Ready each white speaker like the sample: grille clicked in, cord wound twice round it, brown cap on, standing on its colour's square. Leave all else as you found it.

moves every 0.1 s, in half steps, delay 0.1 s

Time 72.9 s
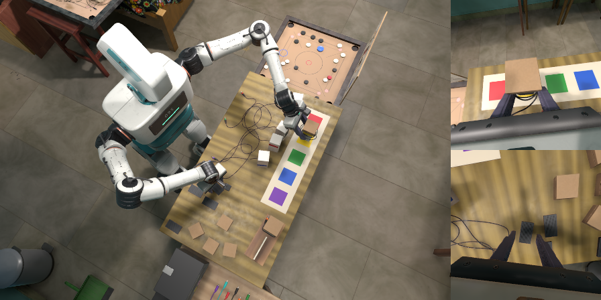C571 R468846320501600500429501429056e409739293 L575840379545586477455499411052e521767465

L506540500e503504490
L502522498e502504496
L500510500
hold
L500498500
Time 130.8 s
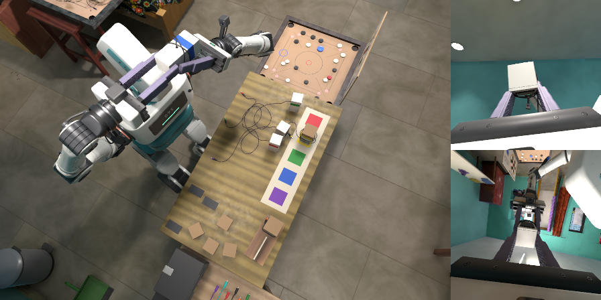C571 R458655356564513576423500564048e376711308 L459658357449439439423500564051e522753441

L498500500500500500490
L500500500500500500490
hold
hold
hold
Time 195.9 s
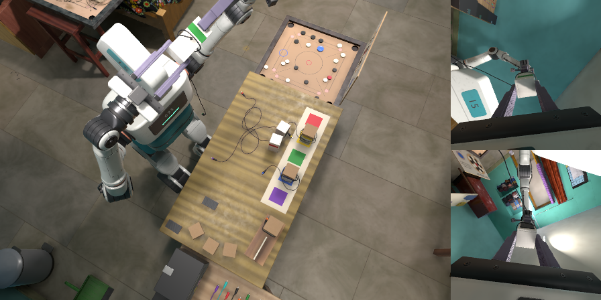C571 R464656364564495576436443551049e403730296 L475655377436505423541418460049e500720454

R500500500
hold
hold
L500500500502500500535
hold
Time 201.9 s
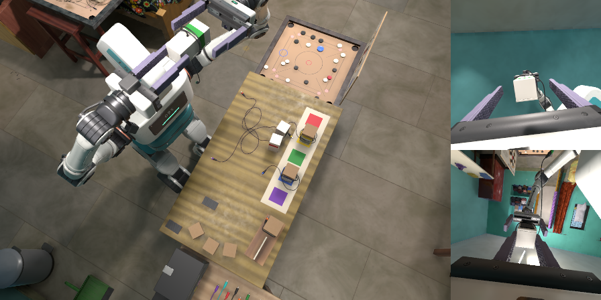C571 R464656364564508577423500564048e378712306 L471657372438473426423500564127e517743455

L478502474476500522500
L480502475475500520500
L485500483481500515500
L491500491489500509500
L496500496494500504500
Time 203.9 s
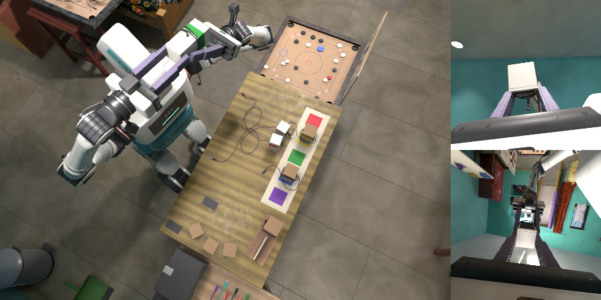C571 R464656364564508577423500564048e378712306 L465658365447443437423500564052e522755449

L498500500500500500490
hold
hold
L500500500
hold
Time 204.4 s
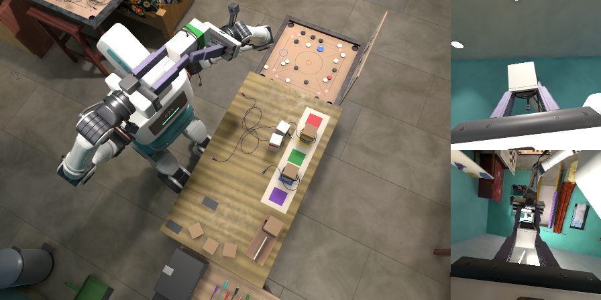C571 R464656364564507577423500564048e378712306 L465658365447443437423500564052e522755449

hold
hold
hold
R500500500500500500540
R500500500500500500540
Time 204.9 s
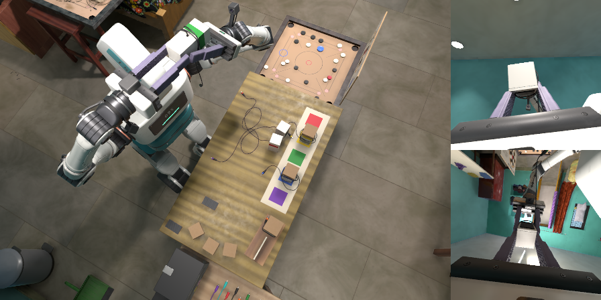C571 R464656364564507577423500564048e378712306 L465658365447443437423500564052e522755449

R500498500500500500540
R500498500500500500540
R500502502500500500531
hold
hold
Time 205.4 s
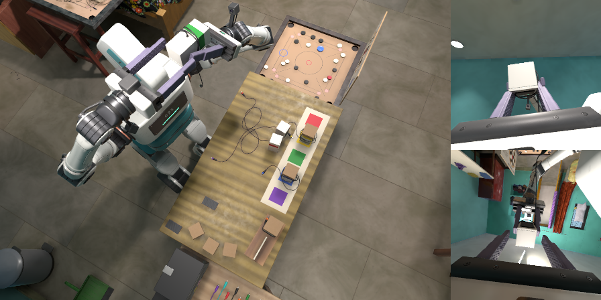C571 R464656364564507577423500564088e378712306 L465658365447443437424500564052e522755449

hold
R496500494
R487498485
R476504470498500498500 L500504498502500498500
R467514456494498496500 L502514498506498494500
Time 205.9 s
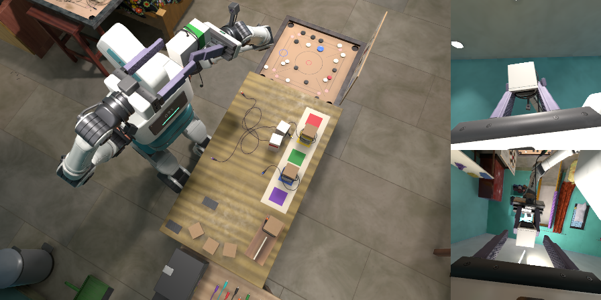C571 R463656362564507577423500564096e377713305 L465658365447443437423500564052e522755449

R468534452489492491500 L506532496511496489500
R479558457483488485500 L512552495517496483500
R487578465477486484500 L516568495520496476500
R492588469475484482500 L520576493524496474500
R492590471472482480500 L520580493526494472500e492496533
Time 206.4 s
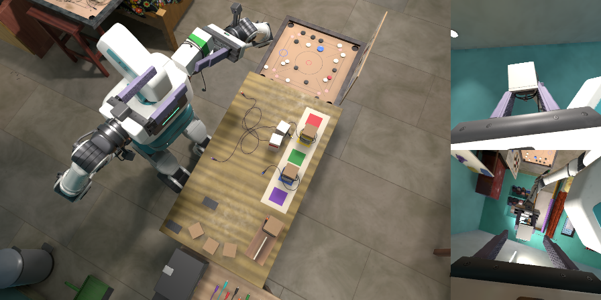C571 R456668351559511580420516557096e372721294 L468669364442459430422503562052e522757455

R492592469472482480500 L520582493526494470500
R494592470472482480500 L518582495524494470500
R494592470472482480500 L520582495524494472500
R494592468472482480500 L522582494526494472500
R494592468472484480500 L522582496526494472500
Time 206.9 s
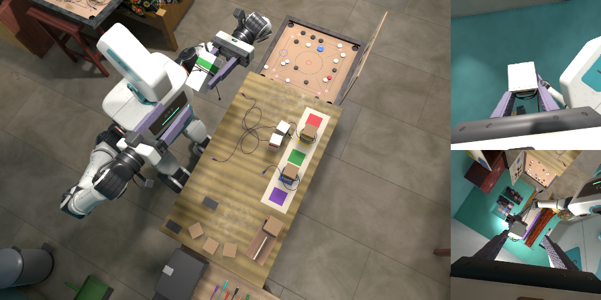C571 R454696342547522585418547533096e371737282 L474694362440496420420510559052e520756462

R496592468472484480500 L522582496526494472500
R496592468472482480500 L522580496526494472500
R494592468472482480500e493530486 L524580496526494472500e494486504
R494592468472484480500e487528489 L524582498526494472500e494486502
R494592468472484480500 L524580500524494470500e496486498
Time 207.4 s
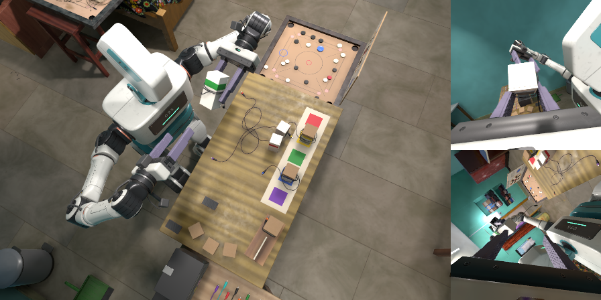C571 R453722333540535585427568506096e369747277 L480717361448531420420517558052e519753463

R498592466472484480500 L524580498524494470500e498488496
R498592466472482480500 L526582498526494472500e498488494
R496594466472482480500 L526580500526494472500
R495592464472484480500 L526578502526496472500
R493588464472484480500 L526578502526496472500
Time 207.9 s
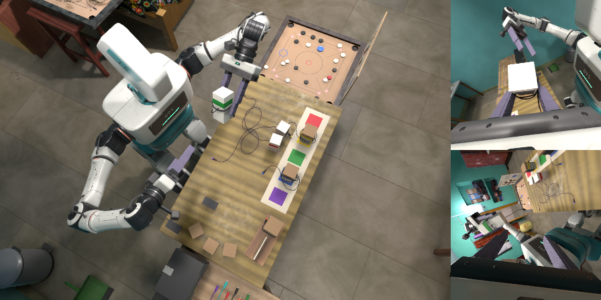C571 R452745324535548581442578479096e366754275 L487738361464559428423524559052e518751462

R491582461472484480500 L526576502524494474500
R489576455472484480500 L526572502522494474500
R486572451472482480500 L522558502518496479500
R486570449472482480500 L514538501513496485500
R486568449472484480500 L508522501507498491500
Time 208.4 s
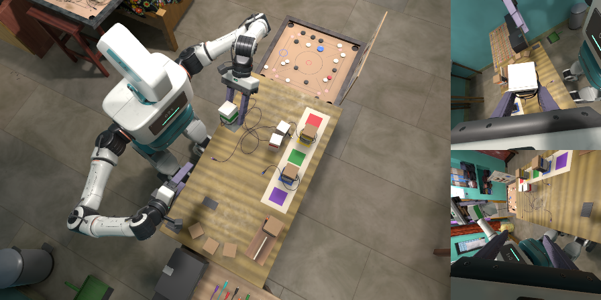C571 R450767313533560572463579451096e362762273 L494758361484580442426529561052e519749458

R486568449472484478500e470516502
R486568449472484478500
R486566447472484480500 L500498500500500500500
R486566447472482480500
R486566449472482480500
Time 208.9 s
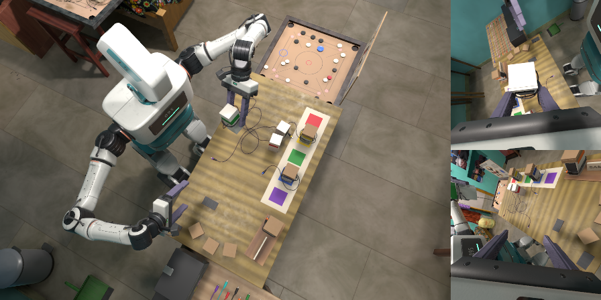C571 R446786298537571561488568428096e354768273 L495761362487583445427530561052e519749458

R486566449472484480500
R486566447472484480500
R488566447472484480500
R488566447472484480500
R488566447472482480500
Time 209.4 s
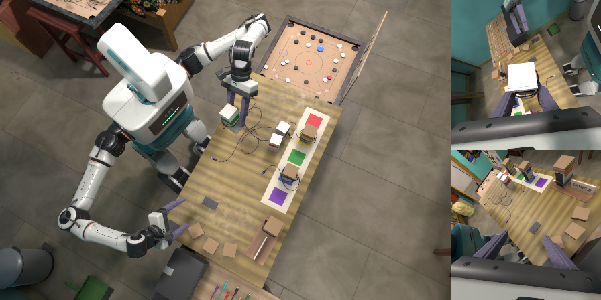C571 R442804284542577548513547413096e346774275 L495761361488583445427530561052e519749458

R488566449472482478500
R493568456472484478500
R500574468472484480500
R507578481474484480500
R514578495477486482500
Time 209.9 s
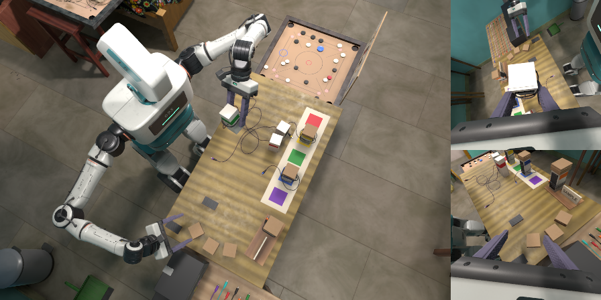C571 R441826271552578535536516408096e337779279 L495761361488583445427530561052e519749458

R514564501481488485500
R510542503487492491500
R504524502494496494500
R502510500
hold
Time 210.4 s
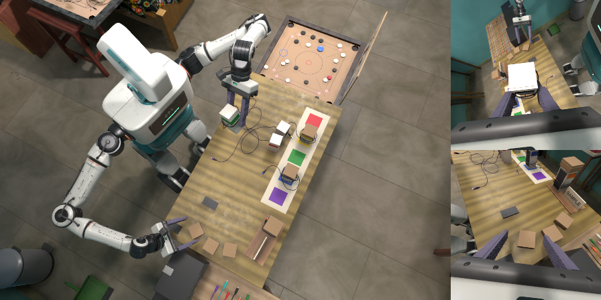C571 R443839271558576529545500411096e335780280 L495761361488583445427530561052e519749458

hold
hold
hold
R504508504
R508518505498500500500
R511530507
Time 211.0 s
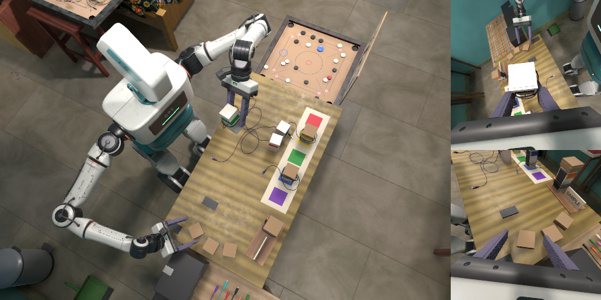C571 R444840271558576529545500411096e336781280 L495761361488583445427530561052e519749458

R513540509e508502495
R511544507
R508538503500502500497
R502530502
R502520502
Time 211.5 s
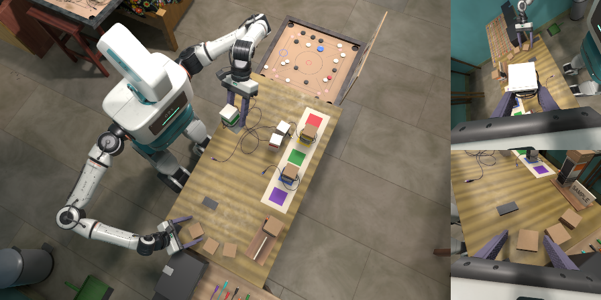C571 R447850273558577528544500410096e339782278 L495761361488583445427530561052e519749458

R502510500
hold
R498500500500500500497
hold
R500500500500500500497
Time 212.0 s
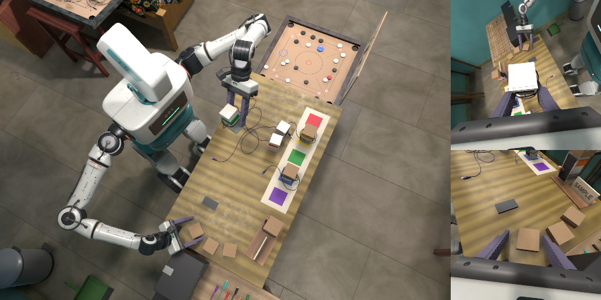C571 R447852273558577528544500410090e339783278 L495761361488583445427530561052e519749458

hold
R500500500500500500497
hold
R500498500500500500497
hold
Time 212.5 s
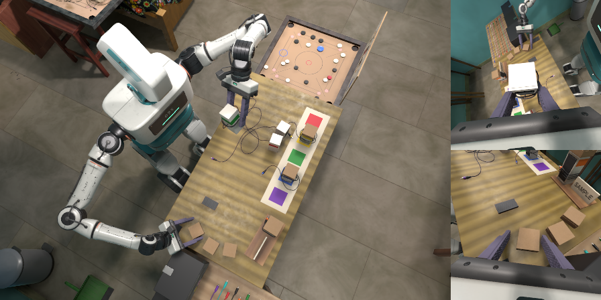C571 R447852273558577528544500410084e339783278 L495761361488583445427530561052e519749458

R500500500500500500497
hold
R500500500500500500497
hold
R500500500500500500497
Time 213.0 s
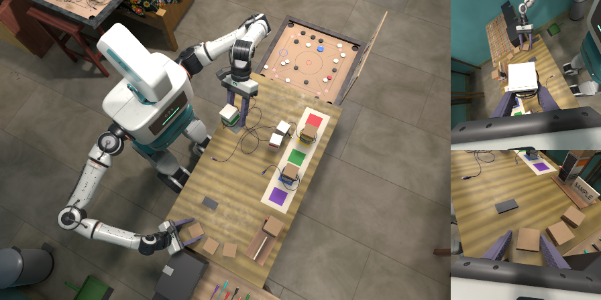C571 R447852273558577528544500410075e339783278 L495761361488583445427530561052e519749458

hold
R500500500500500500497
hold
R500500500500500500497
hold
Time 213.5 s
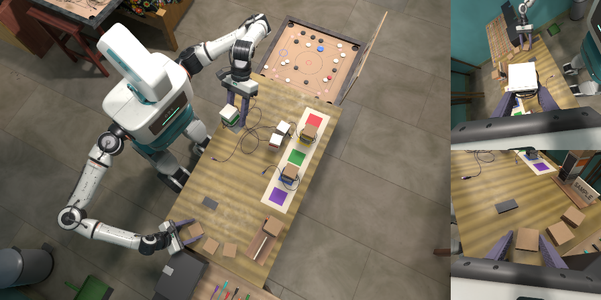C571 R447852273558577528544500410069e339783278 L495761361488583445427530561052e519749458

R500500500500500500497
hold
R498500500500500500497
hold
R500500500500500500497
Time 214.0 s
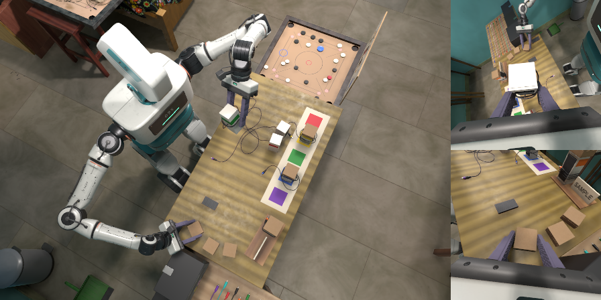C571 R447852273558577528544500410060e339783278 L495761361488583445427530561052e519749458

hold
R500500500500500500497
hold
hold
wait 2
R500486500
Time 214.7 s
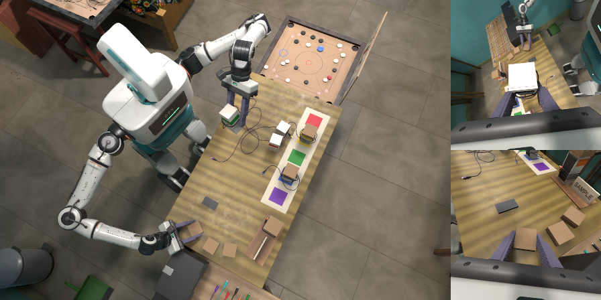C571 R447852273558577528544500410056e339783278 L495761361488583445427530561052e519749458

R500468500
R496442498500498498500
R488420495498496498500
R477406488498494498500
R469398484496492496500
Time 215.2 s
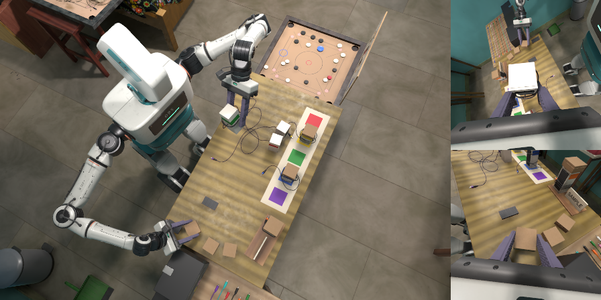C571 R445838272558576529546498411056e336780279 L495761361488583445427530562052e519749458

R463398483496492494500
R461400485496490494500
R467402490496490496500
R478406500496492496500
R496414524496492496500
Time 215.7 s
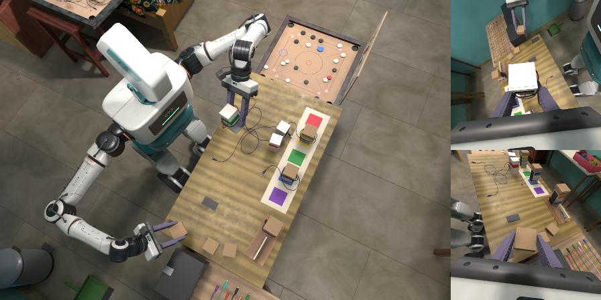C571 R435810268559575530553492415056e331776282 L495761361488583445427530561052e519749458

R513422547496492496500
R529428566496492496500
R536430576496492496500e527482488
R538432577498492496500
R538432579498492494500
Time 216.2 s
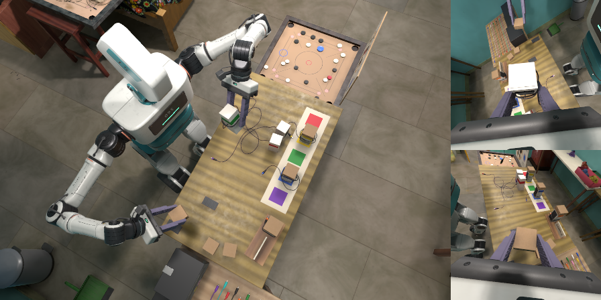C571 R441789284559575530558486420056e335773280 L495761361488583445427530562052e519749458

R540432579498494494500
R540430579498494496500
R538432579498492496500
R538432577496492496500e561460488
R538432577496494496500e564452493
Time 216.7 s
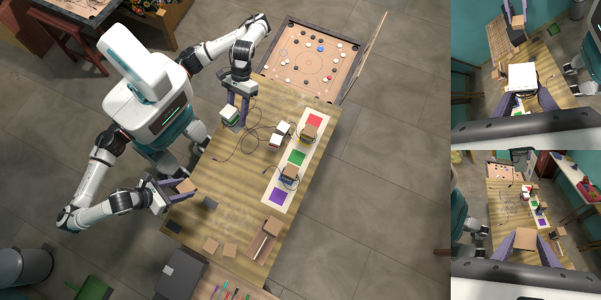C571 R451770306560574532563482424056e349766275 L495761361488583445427530561052e519749458

R538430579498494494500e568450499
R538430579498492494500e569446505
R538432577498492496500
R538432577498492496500
R540432579496494494500
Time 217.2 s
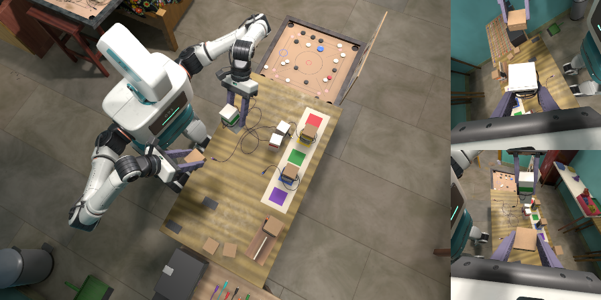C571 R462751327560573533567477429056e369751275 L495761361488583445427530561052e519749458

R540434579496494494500
R540438579498494494500
R546450579498494496500
R556466578498494496500e560452548
R564486578498494496500
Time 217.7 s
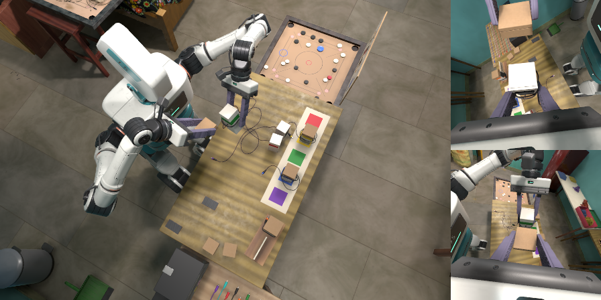C571 R474735350560572534570473434056e388735286 L495761361488583445427530561052e519749458

R563498572498496496500
R552506556500498496500
R539508539
R524508522
R513506509
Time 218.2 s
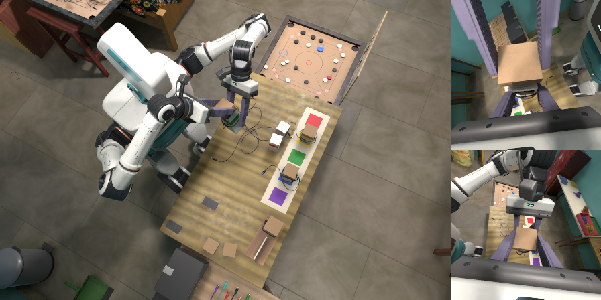C571 R488736365561572535571470437056e402728297 L495761361488583445427530561052e519749458

R504502504
hold
R500500500
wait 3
R500502500
R500504500
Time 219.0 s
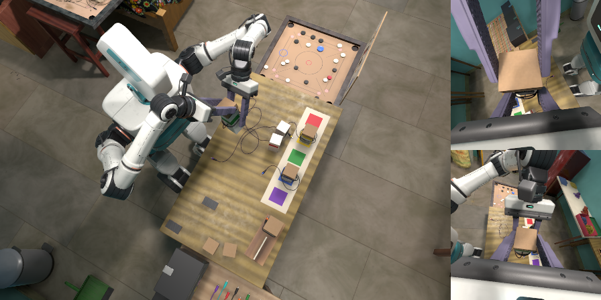C571 R489736366561571535571470437056e403729297 L495761361488583445427530561052e519749458

R502506500
R502508500
R502510498
R502510498500498498500
R504512498
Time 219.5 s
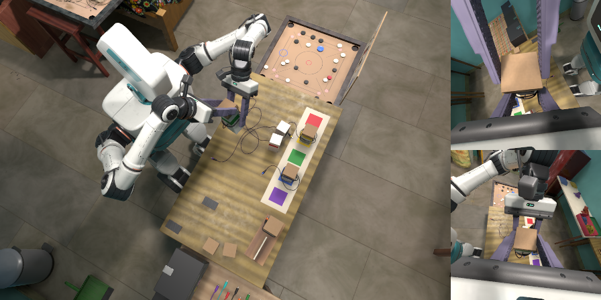C571 R489738366561571535571470437056e403729296 L495761361488583445427530561052e519749458

R504512498500500500500
R504518498
R504520498
R504516498
R504512498
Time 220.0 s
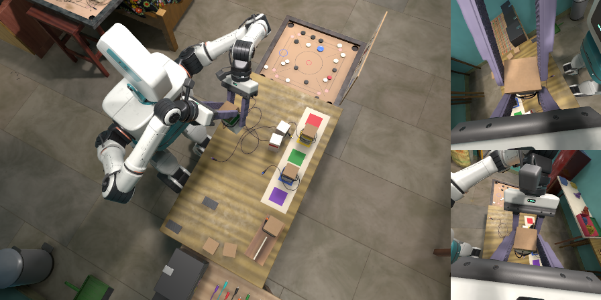C571 R490742365561571535571470437056e403731295 L495761361488583445427530562052e519749458

hold
hold
hold
hold
R502502500498500500524
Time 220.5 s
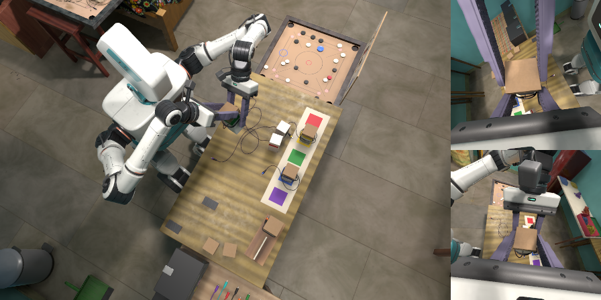C571 R490743365561571536572470437056e404732294 L495761361488583445427530561052e519749458

R500500500
R500498500
R500498500
hold
R498496500
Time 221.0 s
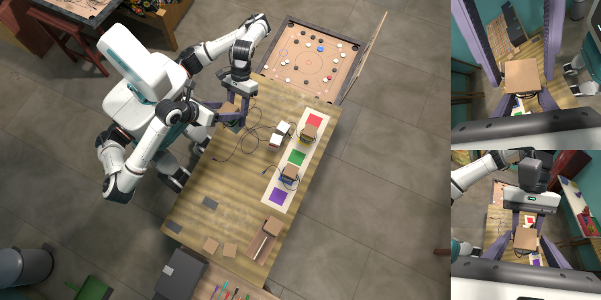C571 R490743365561571535572470437080e404732295 L495761361488583445427530561052e519749458

R492490497500504502500
R483484489502508504500
R472480480503516510500
R466484468503522514500
R467508460503526516500 L504498500500496502500
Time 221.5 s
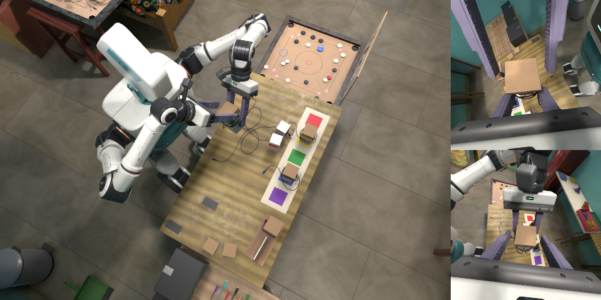C571 R486739362560574531567474430080e400728295 L495761361487583445427530562052e519749458

R473540454503530518500 L512498497500490502500
R478568451503530520500 L524496496498480504500
R482586451503530520500e474514478 L532494496498472504500
R484592451503532518500 L538494495498466506500e493490511
R484590451503532518500 L542494493498464506500
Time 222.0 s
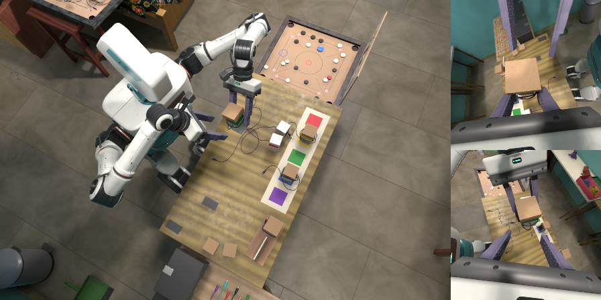C571 R480752350554582519551486415080e394730291 L500760361493582443418528550052e518748459

R484592451503530520500 L544492495496462506500
R486592449503530520500 L544494495496462506500
R484592451503530520500 L542494495499462508500
R482590451503530518500 L542494495499464508500
R482590451503530518500 L544494497498464506500
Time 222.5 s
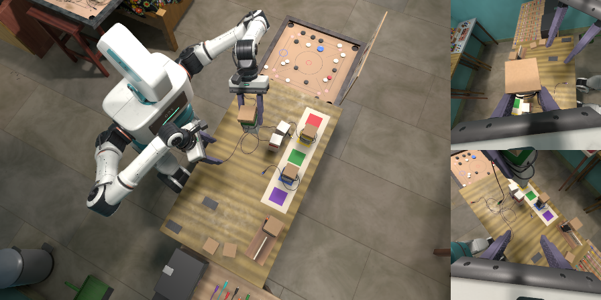C571 R476778336543590507525496403080e391736286 L511759359508581442404522517052e517746460

R484590451503532520476e499520488 L544494497498462506500
R485590453503532520500e501520490 L542494497496462506500
R483590453503530518500e503526488 L542494497496464506500
R483590453503530518500e505530486 L542496497498464506500
R483588453503530518500e505528488 L544498497498464506500
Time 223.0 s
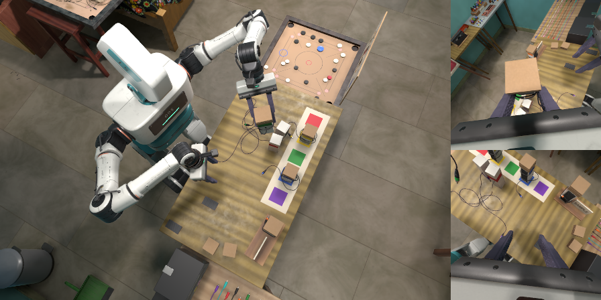C571 R471803323527596500495502400059e391743282 L523758358523581446403516482052e516743457

R481590453503528518500 L548508497498462506500
R479590453503528516500 L552518496496462506500
R479590453503526516500 L556528496496464506500
R477590454503526516500 L560536496499464508500
R479584457503524514500 L560540496498464506500e503500484
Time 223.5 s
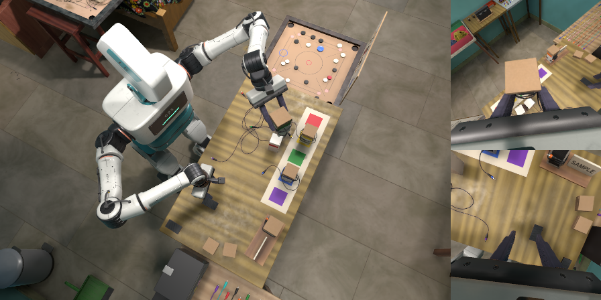C571 R466828310510599499468502405056e392753278 L537761357536582455415509448052e517742453

R481572461501520512500 L560540496498464506500
R486550473501514508500 L558536498496462506500
R491530485500510504500 L558538498496462506500
R495514492 L556542498498464506500
L550548496498468504500
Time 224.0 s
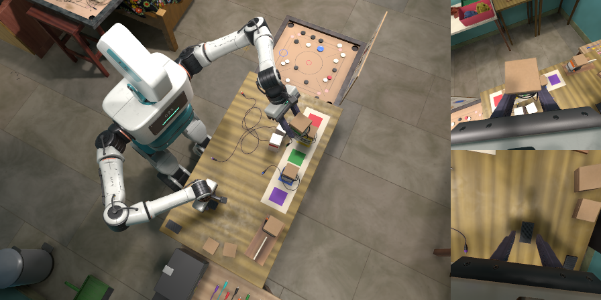C571 R462845301500600500452500412056e392761276 L554773356544584469438503421052e518743447

L536560499498476502500
L520576503498484502500
L506592504
L494602504
L492600505500500500500e509532517
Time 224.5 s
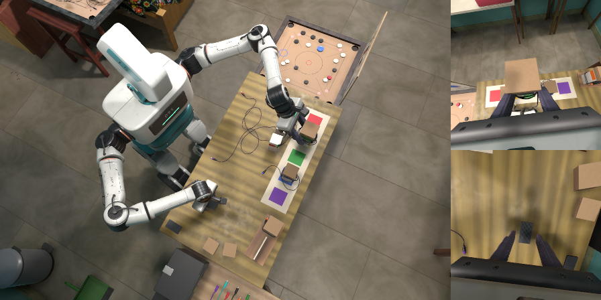C571 R461846301500600500452500412056e392761276 L562792356546586477455500411052e521750445

L492592503
L494584502
L498578500
L500576500
L502572500
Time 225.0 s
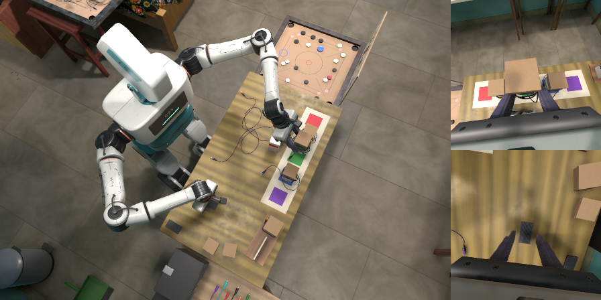C571 R461846301500600500452500412056e392761276 L561818357546586477455500411052e523759447

L504568498
L506566496e504520494
L508564495
L508562495
L508552495
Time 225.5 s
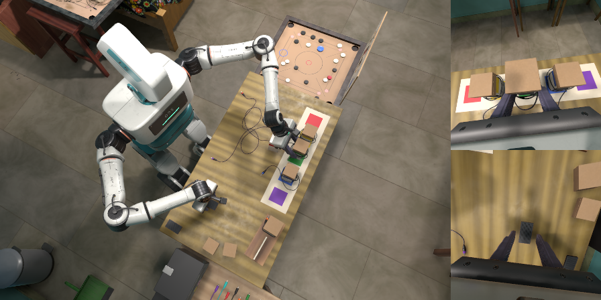C571 R461846301500600500452500412056e392761276 L562837356546586477455500411052e525767446

L506540498
L502522500
L500510500
hold
hold
